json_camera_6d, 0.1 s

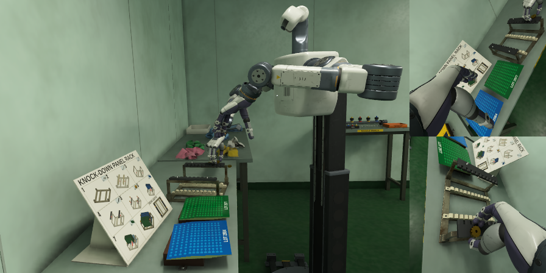R 67 127 1578, 5 98 17, -66 16 -73, 34, tips 15 22 124, 24 71 125, 6 71 125, -10 40 63, -22 39 57. L 104 -6 1007, 4 99 17, 81 6 -58, 96, tips 15 12 123, 21 -106 124, 4 -106 125, -13 -107 122, -28 -104 102. Base. Camera 1336, -5 -99 -16
{"right": {"position": [0.067, 0.127, 1.578], "rotation": [0.747, 0.075, -0.661, -0.663, 0.164, -0.730], "gripper": 0.034, "thumb": [0.015, 0.022, 0.124], "index": [0.024, 0.071, 0.125], "middle": [0.006, 0.071, 0.125], "ring": [-0.010, 0.040, 0.063], "little": [-0.022, 0.039, 0.057]}, "left": {"position": [0.104, -0.006, 1.007], "rotation": [0.586, -0.160, 0.795, 0.810, 0.063, -0.584], "gripper": 0.096, "thumb": [0.015, 0.012, 0.123], "index": [0.021, -0.106, 0.124], "middle": [0.004, -0.106, 0.125], "ring": [-0.013, -0.107, 0.122], "little": [-0.028, -0.104, 0.102]}, "base": [0.000, 0.000, 0.000]}

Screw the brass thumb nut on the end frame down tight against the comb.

{"right": {"position": [0.066, 0.126, 1.579], "rotation": [0.901, 0.024, -0.433, -0.430, 0.172, -0.886], "gripper": 0.034, "thumb": [0.015, 0.022, 0.124], "index": [0.024, 0.071, 0.125], "middle": [0.006, 0.071, 0.125], "ring": [-0.010, 0.040, 0.064], "little": [-0.021, 0.039, 0.058]}, "left": {"position": [0.104, -0.006, 1.007], "rotation": [0.586, -0.160, 0.795, 0.809, 0.063, -0.584], "gripper": 0.096, "thumb": [0.015, 0.012, 0.123], "index": [0.021, -0.106, 0.124], "middle": [0.004, -0.106, 0.125], "ring": [-0.013, -0.107, 0.122], "little": [-0.028, -0.104, 0.102]}, "base": [0.000, 0.000, 0.000]}
